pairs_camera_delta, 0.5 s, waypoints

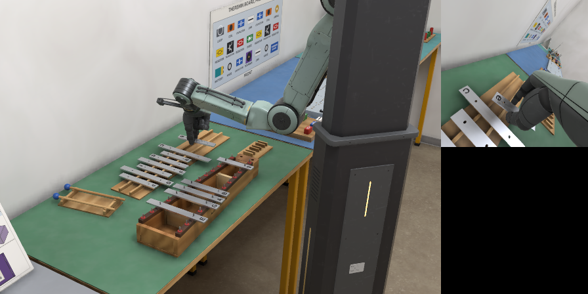R -96 -33 2146, -3 89 46, 33 -43 84, 9, tips 20 36 148, 21 74 150, 8 54 76, -14 50 68. Base. Camera 994, 3 -90 -44

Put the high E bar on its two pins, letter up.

position x=+31 y=+0 z=-67 rotation rx=+0.5 ry=-35.7 rz=-17.8 grip=-9 thumb thumb_x=+1 thumb_y=+10 thumb_z=-3 index index_x=+1 index_y=-9 index_z=-3 middle middle_x=+0 middle_y=+0 middle_z=+0 ring ring_x=+0 ring_y=+0 ring_z=+0 | base forward=+0 left=+0 turn_left=+0.0
